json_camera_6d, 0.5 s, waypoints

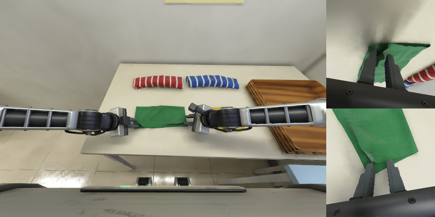R 117 57 528, -41 13 90, 23 -94 24, 22. L -135 71 523, 45 15 88, -16 -96 25, 17. Base. Head 0 54. Camera 494, 0 -58 -81
{"right": {"position": [0.117, 0.057, 0.528], "rotation": [-0.882, -0.302, -0.362, 0.226, -0.945, 0.238], "gripper": 0.022}, "left": {"position": [-0.135, 0.071, 0.523], "rotation": [-0.881, 0.246, 0.403, -0.155, -0.957, 0.246], "gripper": 0.017}, "base": [0.000, 0.000, 0.000], "head": [0.002, 0.950]}

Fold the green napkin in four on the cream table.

{"right": {"position": [0.136, 0.051, 0.519], "rotation": [-0.885, -0.297, -0.358, 0.184, -0.931, 0.315], "gripper": 0.022}, "left": {"position": [-0.158, 0.064, 0.516], "rotation": [-0.886, 0.243, 0.395, -0.114, -0.939, 0.324], "gripper": 0.017}, "base": [0.000, 0.000, 0.000], "head": [0.002, 0.949]}
